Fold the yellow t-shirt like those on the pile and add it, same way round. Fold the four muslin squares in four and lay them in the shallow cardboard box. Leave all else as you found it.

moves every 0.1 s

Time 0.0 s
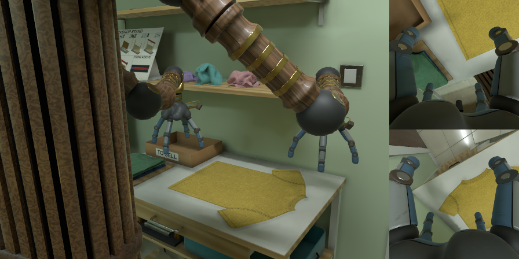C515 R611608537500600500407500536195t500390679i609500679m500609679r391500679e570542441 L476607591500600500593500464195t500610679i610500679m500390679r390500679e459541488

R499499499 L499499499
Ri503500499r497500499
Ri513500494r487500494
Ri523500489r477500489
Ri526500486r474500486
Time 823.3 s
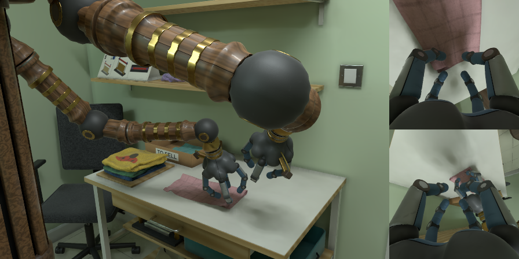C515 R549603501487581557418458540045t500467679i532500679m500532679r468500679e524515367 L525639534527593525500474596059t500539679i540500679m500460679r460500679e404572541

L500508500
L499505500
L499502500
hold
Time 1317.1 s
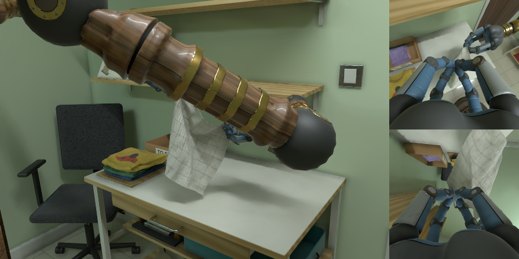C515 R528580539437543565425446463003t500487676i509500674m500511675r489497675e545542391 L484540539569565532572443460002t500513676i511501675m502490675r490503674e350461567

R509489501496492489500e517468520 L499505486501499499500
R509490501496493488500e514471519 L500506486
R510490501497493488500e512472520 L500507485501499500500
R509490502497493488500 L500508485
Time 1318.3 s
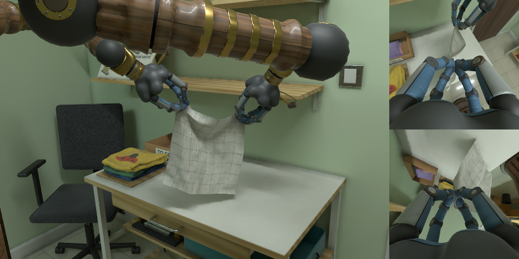C515 R540570543455581537420481443003t500487676i509500675m501510675r489497675e556506412 L487551519569563536572443461002t500513676i511501675m502491675r490503674e372475568

R500492504495493489500 L503509481501499500500
R498492505495493489500 L504508482
R497492506495492489500 L505509481501499500500
R496493507495492489500e493478528 L505509480501499500500
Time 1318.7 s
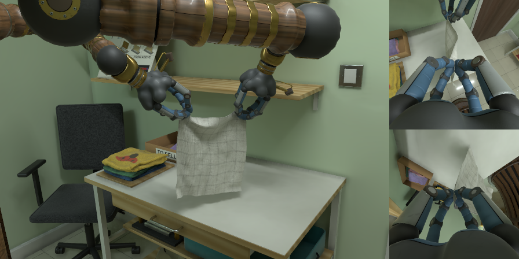C515 R540567545465590526425490434003t500487676i509500675m501510675r489497675e555496421 L490556510568563538573444461002t500513676i511501675m502491675r490503674e383481566

R495493507495493489500e492477528 L505509480501499500500e525517493
R493492507495493489500 L505509479
R492493507494493489500 L506510479501499499500
R492493508495493490500 L506508481
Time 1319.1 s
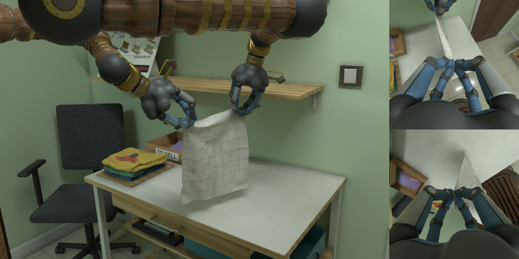C515 R538565548478596516432496427003t500487676i509500675m501510675r489497675e552487431 L494560502568562539573444461002t500513676i511501675m502491675r490503674e395488561

R492495507496494491500 L505507483501500500500
R493496505497495493500 L503506487
R494497503498497496500 L502504490
R497498501499499498500 L501501495500499500500
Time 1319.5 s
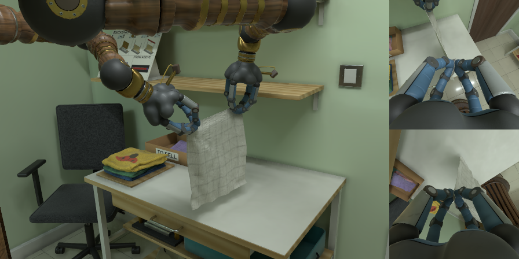C515 R536564550486598511436499423003t500487676i509500675m501510675r489497675e549482438 L496563497568562540573444461002t500513676i511501675m502491675r490503674e403492558

hold
hold
R498499500 L498499499
hold
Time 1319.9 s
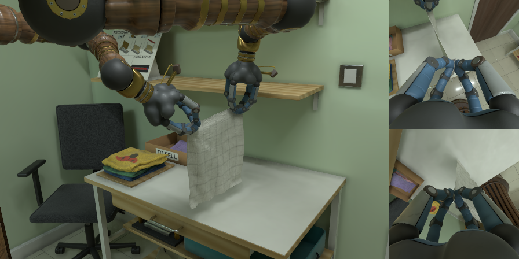C515 R536564550486598511436499423003t500487676i509500675m501510675r489497675e549482438 L496563497568562540574444461002t500513676i511501675m502491675r490503674e404492558

hold
hold
R498499500 L498500500
hold
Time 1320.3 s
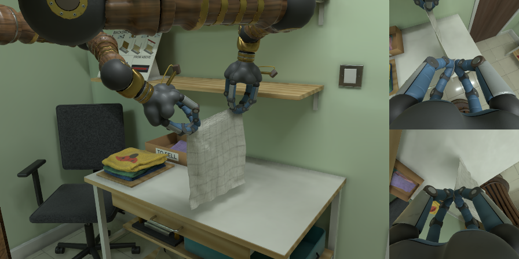C515 R536564550486598511436499423003t500487676i509500675m501510675r489497675e549482438 L496563497568562540574444461002t500513676i511501675m502491675r490503674e403492558

L498499499
hold
hold
hold
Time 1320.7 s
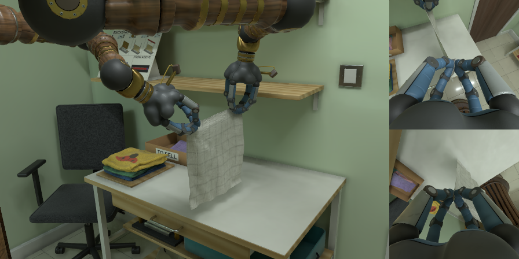C515 R536564550486598511436499423003t500487676i509500675m501510675r489497675e549482438 L496563497568562540574444461002t500513676i511501675m502491675r490503674e403492558

hold
hold
hold
hold
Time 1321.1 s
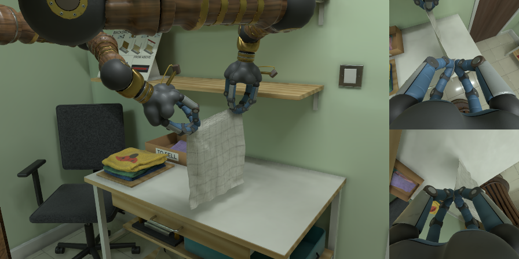C515 R536564550486598511436499423003t500487676i509500675m501510675r489497675e549482438 L496563497568562540574444461002t500513676i511501675m502491675r490503674e403492558

hold
hold
hold
hold
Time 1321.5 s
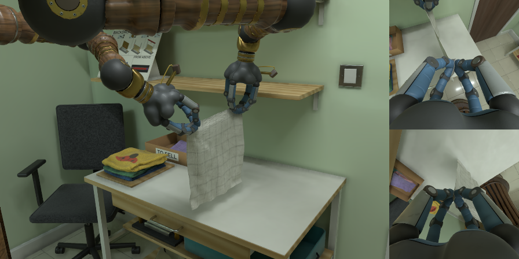C515 R536564550486598511436499423003t500487676i509500675m501510675r489497675e549482438 L496563497568562540574444461002t500513676i511501675m502491675r490503674e403492558

hold
hold
hold
hold
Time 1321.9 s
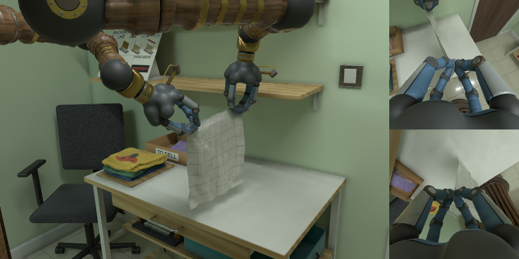C515 R536564550486598511436499423003t500487676i509500675m501510675r489497675e549482438 L496563497568562540574444461002t500513676i511501675m502491675r490503674e403492558

hold
hold
hold
hold
hold
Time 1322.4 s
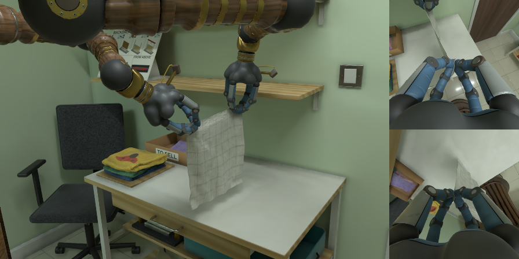C515 R536564550486598511436499423003t500487676i509500675m501510675r489497675e549482438 L496563497568562540574444461002t500513676i511501675m502491675r490503674e403492558

hold
hold
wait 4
R499498500e497501506 Le497502502
Re497503505 L498498500e496502503
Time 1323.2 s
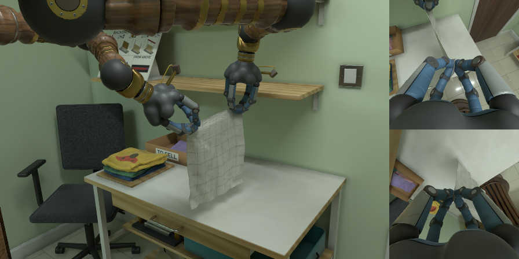C515 R536564550486598511436499423003t500487676i509500675m501510675r489497675e549482438 L496563497568562540574444461002t500513676i511501675m502491675r490503674e403493558

R498498499e498506505 L498498500e497504502
R498498499e498508504 Le497505502
Re497510505 Le497505502
Re497511505 Le497506502
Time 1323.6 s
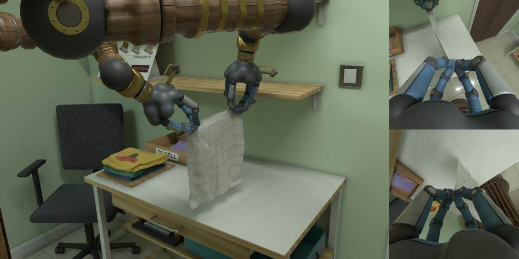C515 R536564550486598511436499423003t500487676i509500675m501510675r489497675e549484438 L496562497568562540574444461002t500513676i511501675m502491675r490503674e403495558

Re497512505 Le496507502
Re497512505 Le496507502
Re497512505 Le496508502
Re497513505 Le496508502
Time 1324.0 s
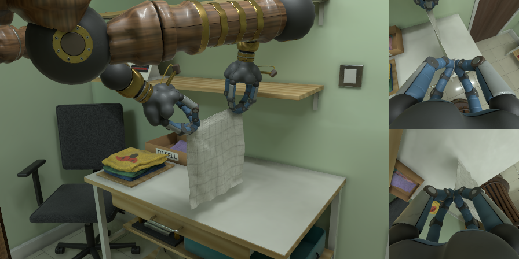C515 R536564550486598511436499423003t500487676i509500675m501510675r489497675e548488438 L496563497568562540574444461002t500513676i511501675m502491675r490503674e402498559

Re497513505 Le496508502
Re497512506 Le496508502
Re496511506 Le496507502
Re496511506 Le496507502
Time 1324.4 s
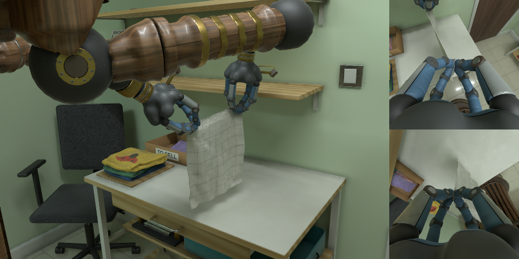C515 R536564550486598511436499423003t500487676i509500675m501510675r489497675e548492438 L496562497568562540574444461002t500513676i511501675m502491675r490503674e401501559

R498500500e496511506 Le496507502
Re497509506
L499500499
Re497506505 Le498504502
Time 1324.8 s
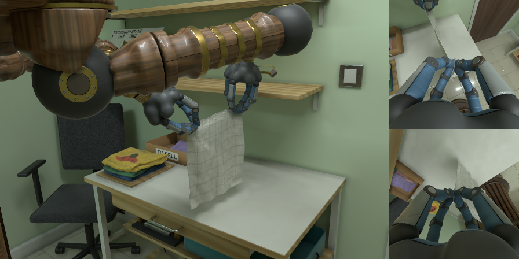C515 R536564550486598511436499423003t500487676i509500675m501510675r489497675e548495438 L496562497568562540574444461002t500513676i511501675m502491675r490503674e401503559

hold
hold
hold
L498500500
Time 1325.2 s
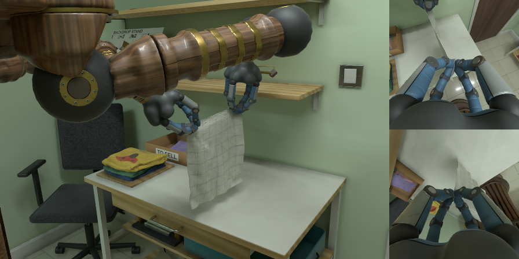C515 R536564550486598511436499423003t500487676i509500675m501510675r489497675e547496438 L496563497568562540574444461002t500513676i511501675m502491675r490503674e401503559

hold
hold
hold
hold
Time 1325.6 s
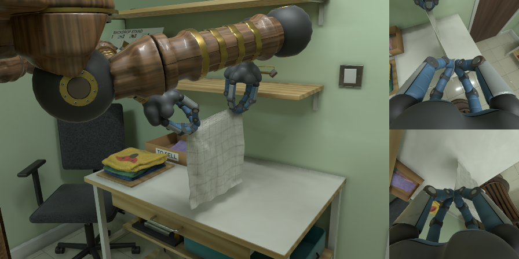C515 R536564550486598511436499423003t500487676i509500675m501510675r489497675e547496438 L496563497568562540574444461002t500513676i511501675m502491675r490503674e401503559

hold
R499504499 L498504499
R499509499499499499500 L498509499
R498514500 L498514499500500501500
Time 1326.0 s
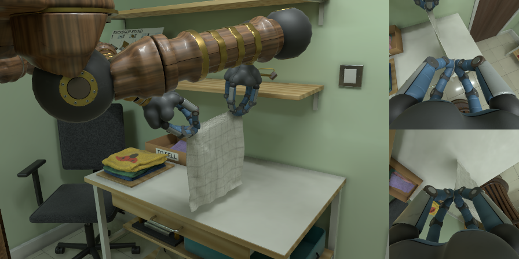C515 R536567550486599510437499423003t500487676i509500675m501510675r489497675e548497438 L495566497568562540574444461002t500513676i511501675m502491675r490503674e401505559

R498516501500500499500 L497518500499500502500
R498517501500500499500 L497518500
R497516500499500499500e497507508 L496517500499499501500
R495515502 L494516501498498501500
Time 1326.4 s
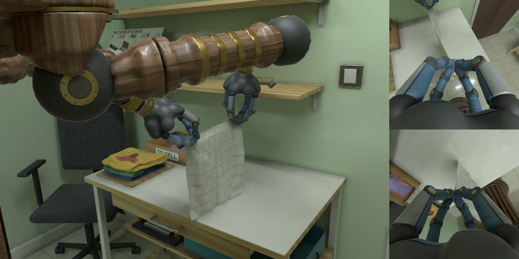C515 R536575550487599509437499423003t500487676i509500675m501510675r489497675e547501439 L495574497566564540575445463002t500513676i511501675m502491675r490503674e401509559

R493514504500499499500 L493515503498498500500
R491514506500499498500 L490514506498498500500
R489513508 L488513508497498500500
R486513508500499499500 L487513508497498500500
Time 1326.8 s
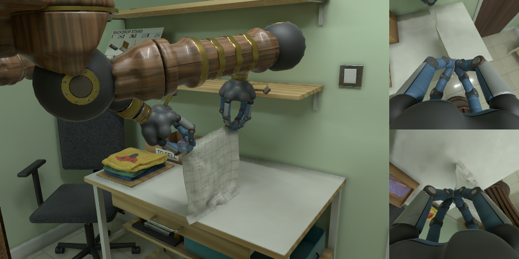C515 R532581554489599508437500422003t500487676i509500675m501510675r489497675e546504442 L491580500565565540576444468002t500513676i511501675m502491675r490503674e397514561

R486513509 L486513509498497500500
R487512509500499499500e491506515 L487512509
R488511508499498499500 L487511509499498500500
R487510509499498499500 L487510508498498500500
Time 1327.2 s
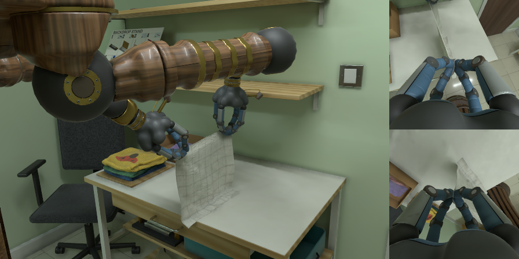C515 R526587558490599507439500420003t500487676i509500675m501510675r489497675e543506448 L485586504564566540577443472002t500513676i511501675m502491675r490503674e391518563

R487510509500498499500 L487511508
R487511509500498499500 L487511509499499500500
R488510508500498499500 L487510509499498500500
R487510509500498499500 L487510508499498500500
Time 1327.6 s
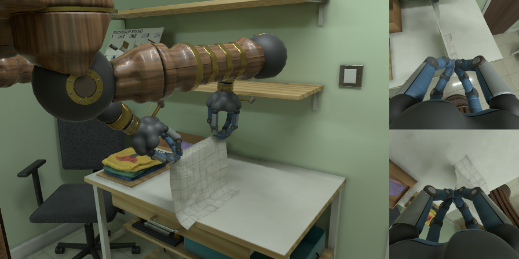C515 R521592562491599506442500419003t500487676i509500675m501510675r489497675e539510453 L480591509563566541578442475002t500513676i511501675m502491675r490503674e383520565

R487510509500498499500e488506516 L487510509499498500500
R486511509500497499500e488505514 L487511509499498501500
R488510509 L487511509
R488511508501498500500 L488511508500499501500e482506504
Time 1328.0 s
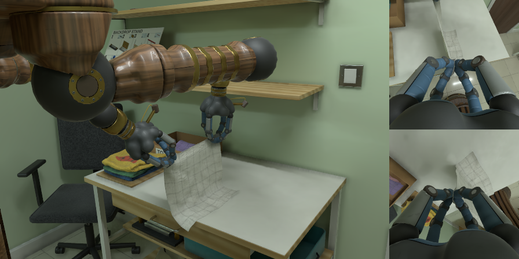C515 R515597566491599506445500417003t500487676i509500675m501510675r489497675e535512458 L474596513561567541579443477002t500513676i511501675m502491675r490503674e376522567

R488511507502497500500 L488511508500499501500
R488510508502497501500 L488511507500499501500
R488511508502497501500 L488511508501499501500
R488512508502497501500 L488512508502499502500
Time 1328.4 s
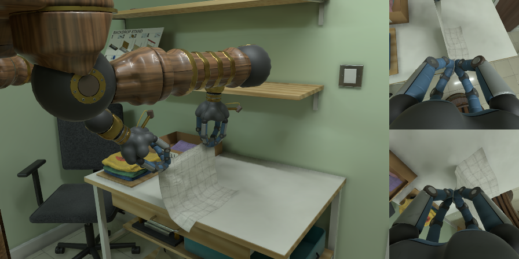C515 R510603570490599508449502414003t500487676i509500675m501510675r489497675e532516461 L469602517560568543580444478002t500513676i511501675m502491675r490503674e370525568

R488511508502497502500 L489511508502499502500t500483489
R489511507502497502500 L489511508501499502500
R489511507502497501500m499475482e490509510 L488511508501499502500
R489511508503497501500 L488512508501499502500
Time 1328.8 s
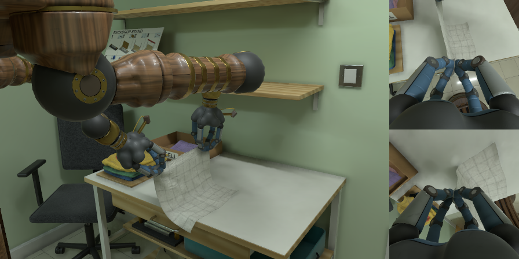C515 R505608574487599510453503412003t500487676i509500675m501510675r489497675e529520464 L463607521557569545582447478002t500513676i511501675m502491675r490503674e366525568

R489511508503497501500 L489512507501499502500r525497482
R490510506502498502500 L490510506
R491508505501498501500 L491508505501499501500
R494506504501498501500 L493507504
